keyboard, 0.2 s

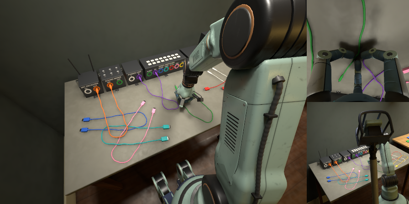R 169 574 438, 0 100 0, -99 0 -15, 18, tips 0 -18 132, 14 8 132, -14 9 132. Base. Camera 589, 0 79 61, 100 0 0

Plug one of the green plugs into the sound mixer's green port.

> r23 w1 e1 z5
